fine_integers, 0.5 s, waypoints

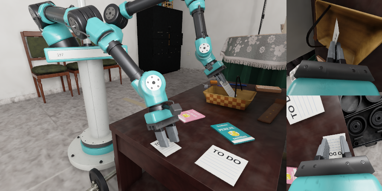R 796 165 528, 47 9 -88, 21 -98 1, 33. L 568 646 620, 57 28 -77, -69 -33 -64, 3. Camera 1142 -54 822, -88 35 -32, 38 92 -4
79622,16466,52836,-29843,-3175,-7567,3262,56805,64586,61961,-21242,13324,-4763,263

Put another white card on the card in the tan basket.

79619,16448,51686,-29842,-3180,-7572,3262,58808,65694,59259,-21232,13317,-4763,379
